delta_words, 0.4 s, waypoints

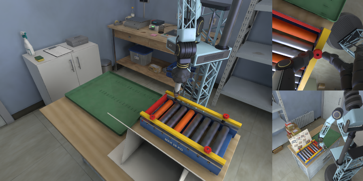R 249 579 759, 1 100 5, 37 -5 93, 22, tips 0 -23 175, 30 110 169, 0 22 177, -30 107 171. Base. Camera 715, 0 60 80, 100 0 0

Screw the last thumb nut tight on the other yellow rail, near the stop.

R away 1 tipnear 1 cw 33 close 15t500511496i500498501m500483494r500501499 B500500500
